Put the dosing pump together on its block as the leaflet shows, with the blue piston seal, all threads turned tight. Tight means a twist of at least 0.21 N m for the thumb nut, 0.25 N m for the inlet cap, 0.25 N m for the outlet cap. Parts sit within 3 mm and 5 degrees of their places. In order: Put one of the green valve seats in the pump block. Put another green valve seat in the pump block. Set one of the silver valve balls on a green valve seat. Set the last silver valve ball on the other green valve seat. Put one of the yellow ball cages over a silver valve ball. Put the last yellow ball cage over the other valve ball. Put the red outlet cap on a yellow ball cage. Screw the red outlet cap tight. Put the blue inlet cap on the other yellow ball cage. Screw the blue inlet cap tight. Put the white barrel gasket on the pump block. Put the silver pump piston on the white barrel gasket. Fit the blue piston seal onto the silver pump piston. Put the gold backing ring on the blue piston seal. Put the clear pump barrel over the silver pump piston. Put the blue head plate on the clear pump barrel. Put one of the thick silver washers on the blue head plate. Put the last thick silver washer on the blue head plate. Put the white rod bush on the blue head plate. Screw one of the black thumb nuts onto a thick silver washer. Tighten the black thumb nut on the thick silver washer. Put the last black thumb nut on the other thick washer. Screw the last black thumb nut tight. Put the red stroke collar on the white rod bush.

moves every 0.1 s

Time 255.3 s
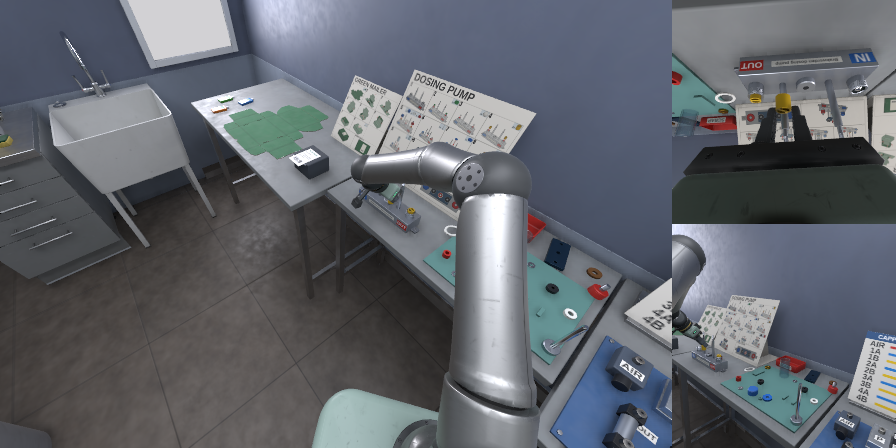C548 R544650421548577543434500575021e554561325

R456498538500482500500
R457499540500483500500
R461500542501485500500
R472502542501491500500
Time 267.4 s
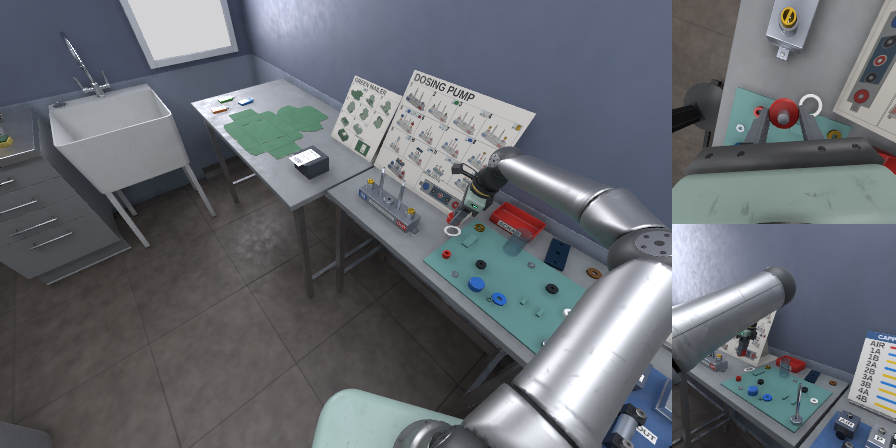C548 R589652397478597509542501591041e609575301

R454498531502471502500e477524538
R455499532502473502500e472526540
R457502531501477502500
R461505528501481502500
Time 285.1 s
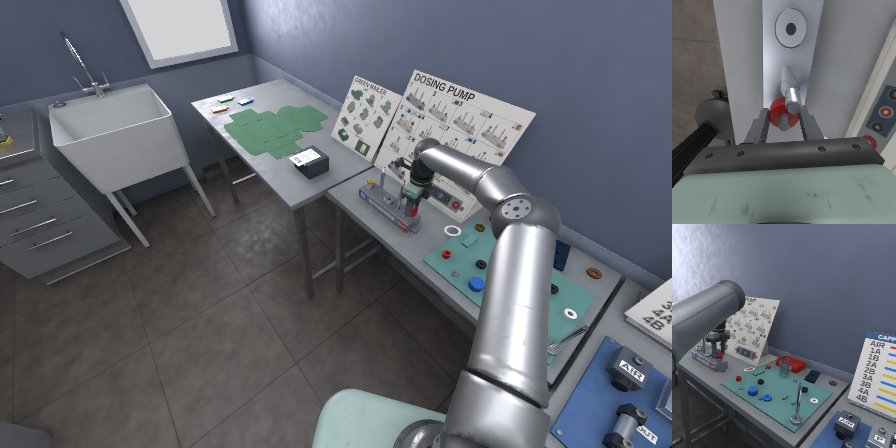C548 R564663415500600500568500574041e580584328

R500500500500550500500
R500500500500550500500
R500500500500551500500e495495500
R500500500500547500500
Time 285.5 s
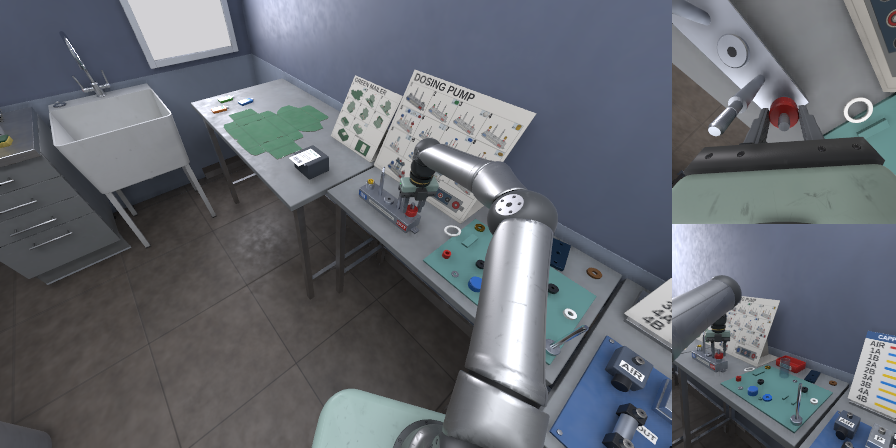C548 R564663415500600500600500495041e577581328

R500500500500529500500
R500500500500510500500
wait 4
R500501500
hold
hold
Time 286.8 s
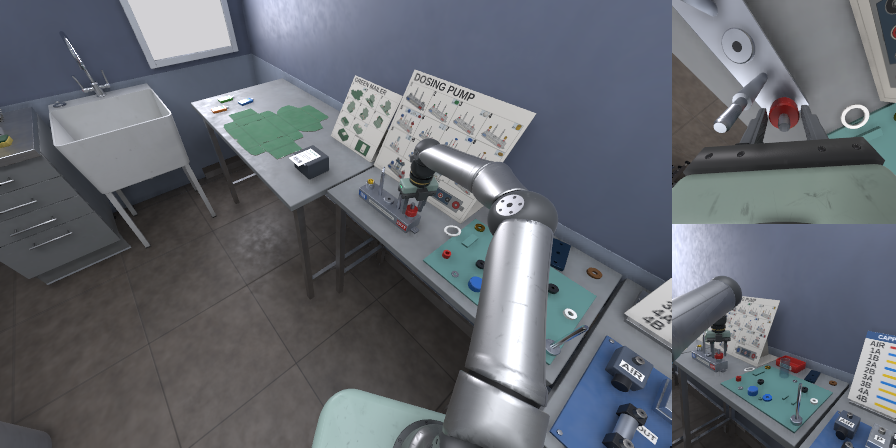C548 R564663415500600500597500525048e578582328

R500500500500446500500
R500500500500446500500
R500500500500446500500
R500500500500450500500e505507500
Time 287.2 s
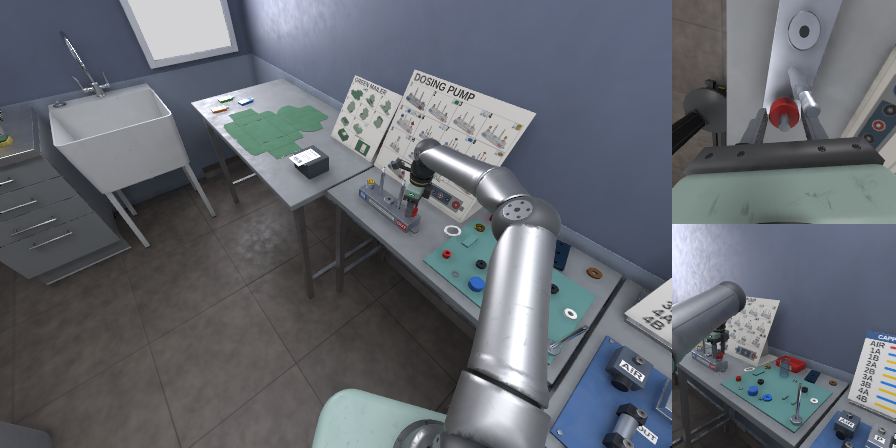C548 R563663415500600500556500583048e581585328

R500500500500469500500
R500500500500493500488
R500500500500522500500
R500500500500544500500e497495500
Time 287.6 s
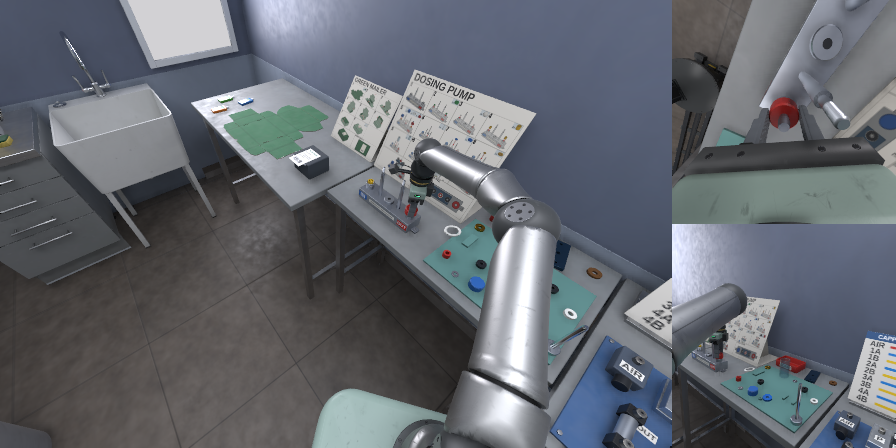C548 R564663415500600500535500594041e581586328

R500500500500553500500
R500500500500554500500
R500500499500554500500e495493500
R500500499500554500500
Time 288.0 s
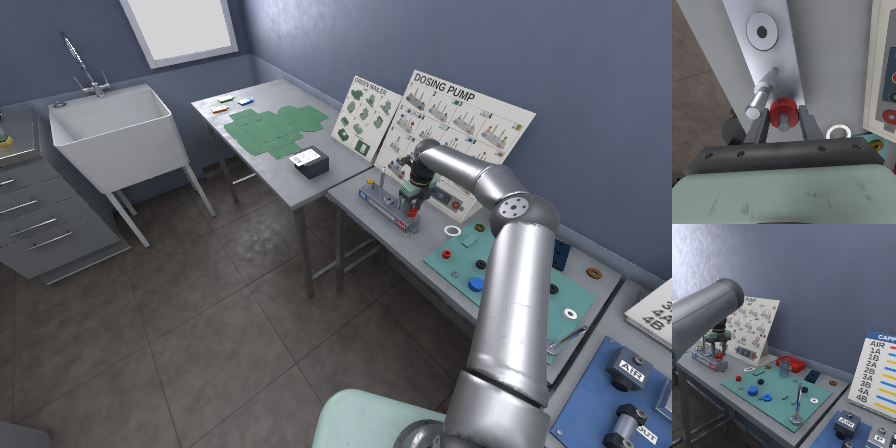C548 R564663415500600500592500538041e579583328

R500500499500555500500
R500500499500551500500
R500500499499531500500e497499501
R500500499499510500500
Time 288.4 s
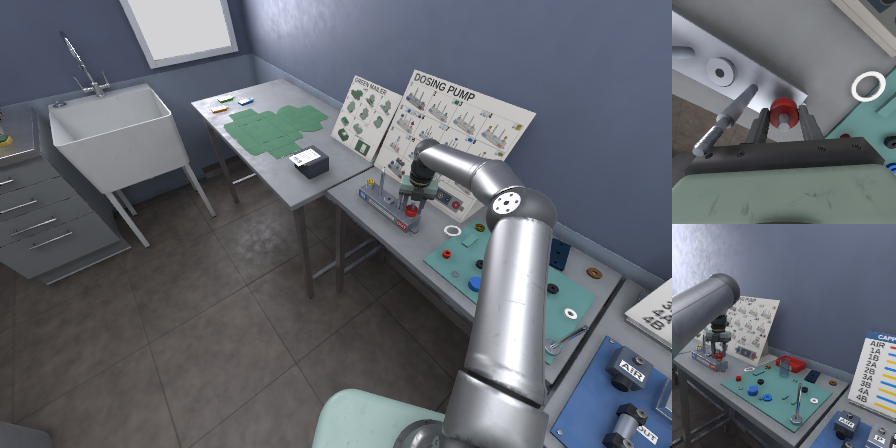C548 R564663415500600500596500471041e577581328

hold
R500500499500500500500
hold
R500500499500496500510
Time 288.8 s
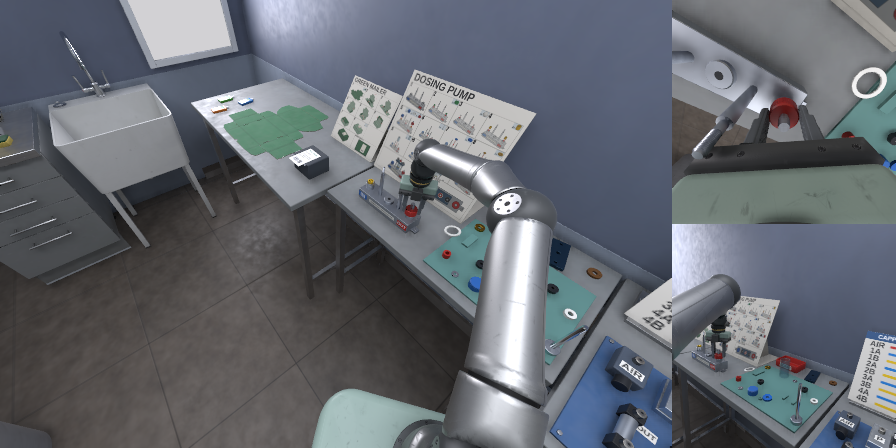C548 R564663415500600500595500469041e577581328

R500500499500476500507
R500500500500456500500
R500500501500447500500
R500500500500446500500e507508500
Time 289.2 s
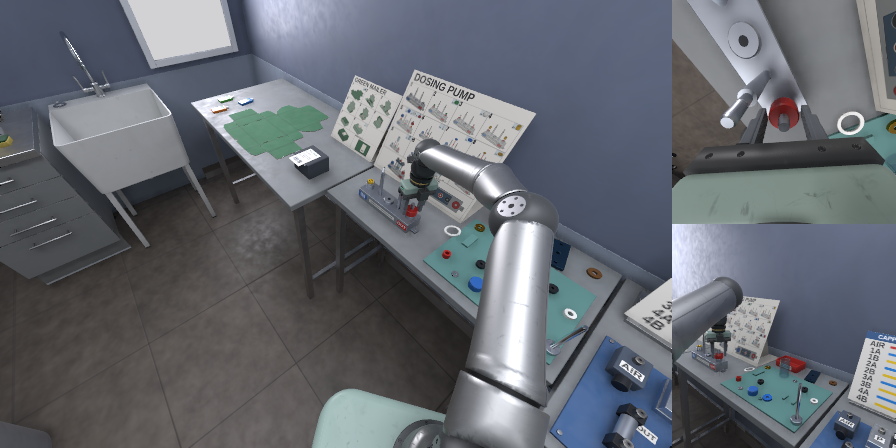C548 R564663415500600500594500535048e578582328

R500500500500446500500
R500500500500446500500
R500500500500446499500e506508500
R500500500500450500500
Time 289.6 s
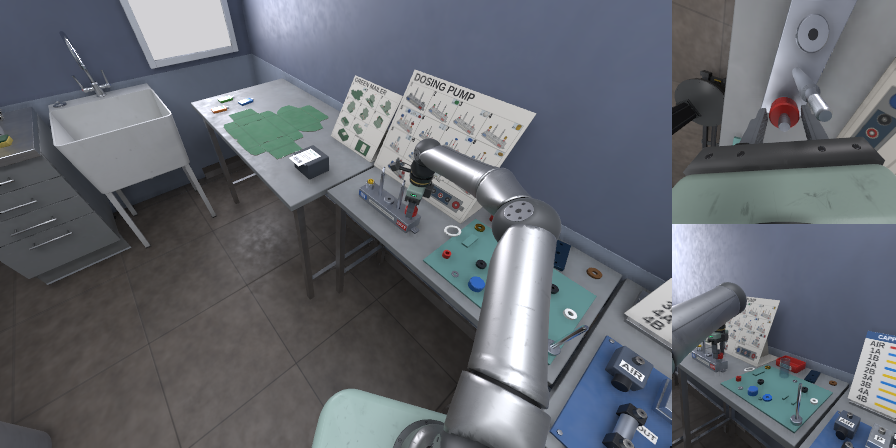C548 R564663415500600500547500589048e581586328

R500501500500469500500
R500500500500493500488
R500499500500522500500
R500500500500544500500
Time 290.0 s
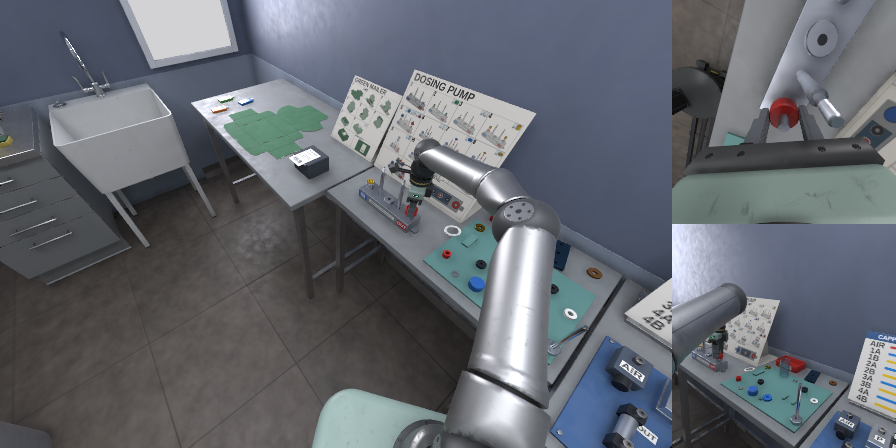C548 R563663415500600500544500590041e581586328

R500500500500553500500e496494500
R500500500500555500500
R500500499500554500500
R500500499500554500500e495494500
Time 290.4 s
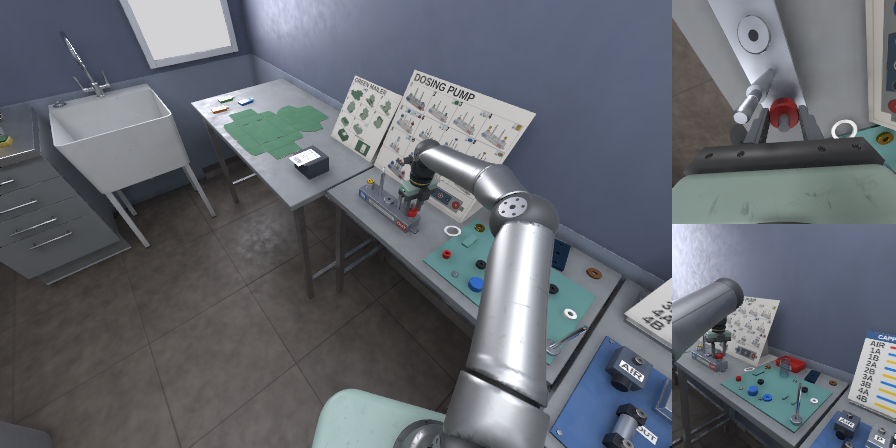C548 R564664415500600500596500528041e579583328

R500500499500554500500
R500500499500551500500
R500499499500531500500
R500499499500510500500
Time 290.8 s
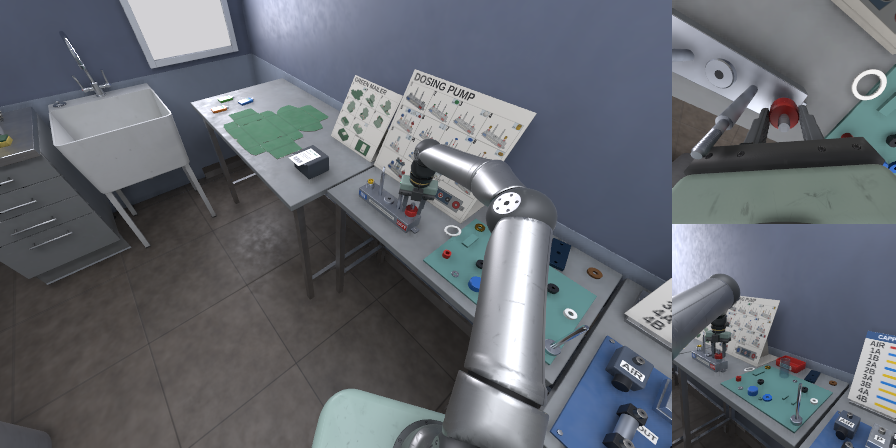C548 R564663415500600500595500470041e576580328

hold
hold
R500499499499478500510
R500499499499456500507e507508500
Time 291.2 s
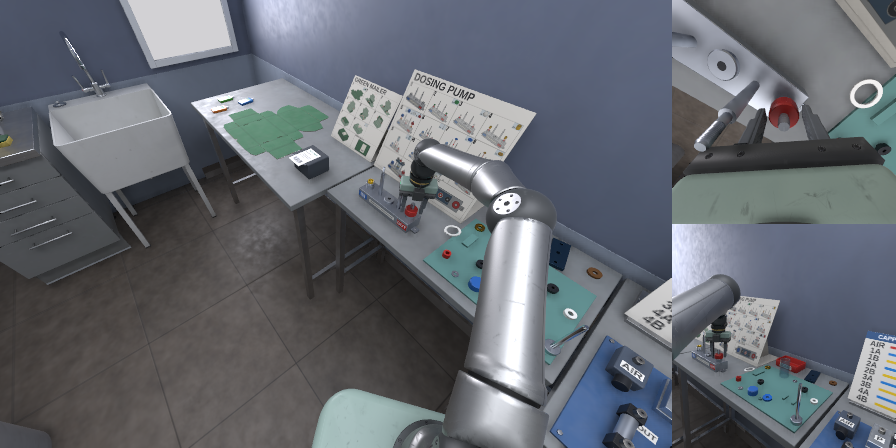C548 R564663415500600500598500482051e577581328

R500500500500449500500
R500501500500449500500
R499500500500450500500
R500500500500450500500e507508499
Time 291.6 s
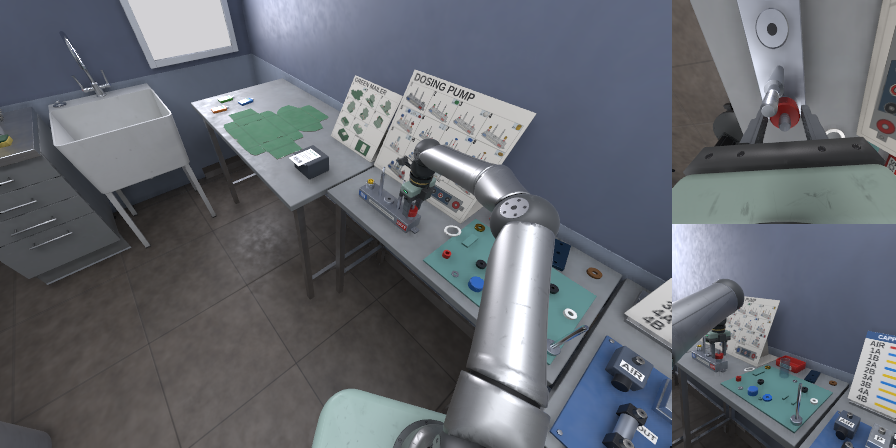C548 R563663415500600500576500565048e579584328

R501501500500449500500
R500500500500449500500
R499500501500450500500
R500501500500453500500e505507500
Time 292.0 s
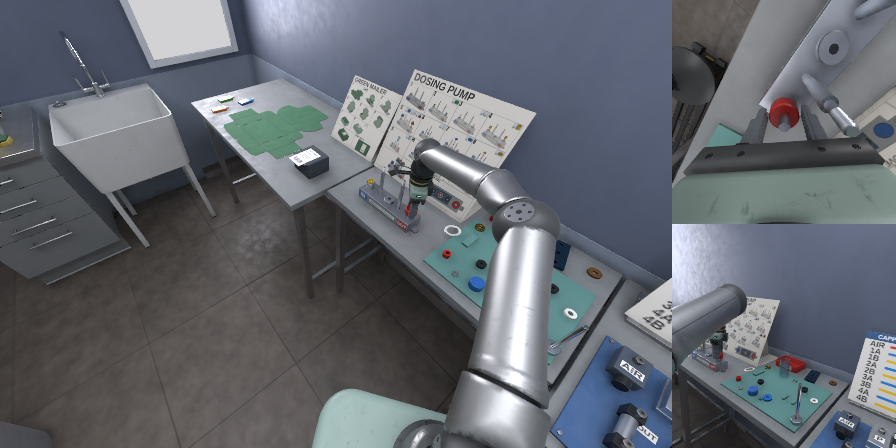C548 R564663415500600500509500600048e582587328

R500500500500471500500
R500499500500494500488
R500500500500521500500
R500501500500542500500
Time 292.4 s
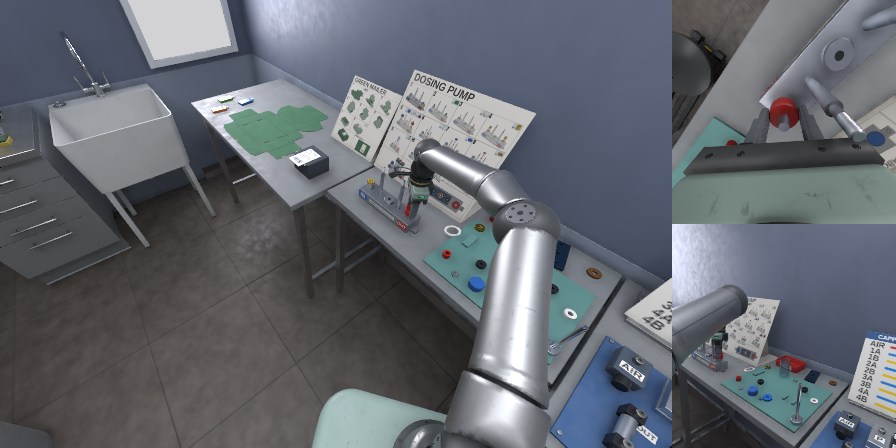C548 R563663415500600500507500600041e582587328

R500501500500549500500e497495499
R500501500500550500500
R500501500500551500500
R500501500500551500500e496494499
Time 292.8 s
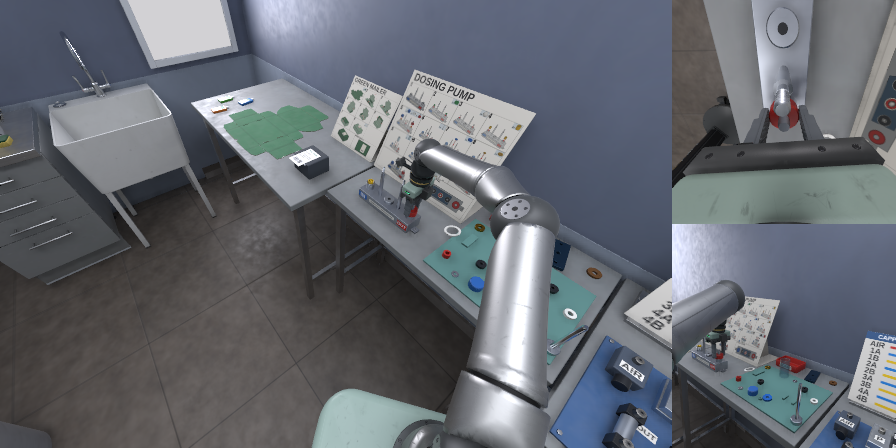C548 R564663415500600500581500559041e580584328

R500501499500551500500
R500501499500551500500
R500501499500551500500e494494502
R500501499499547500500
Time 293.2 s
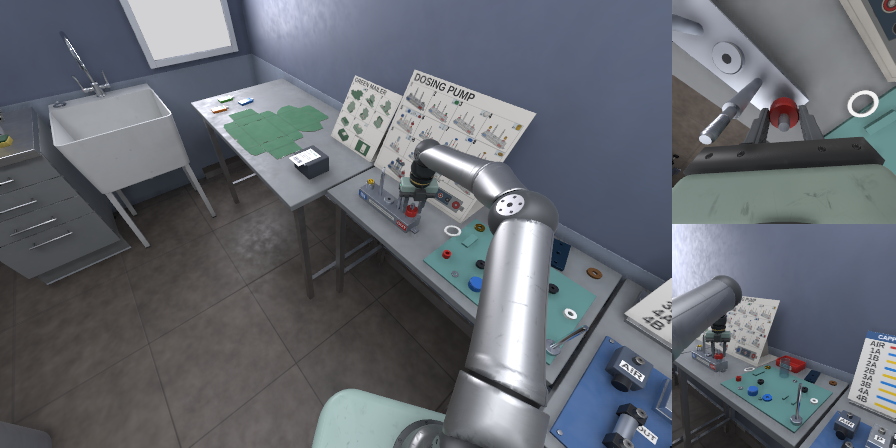C548 R564663415500600500599500486041e578582328

R500500499499528500500
R500500499500509500500
hold
hold
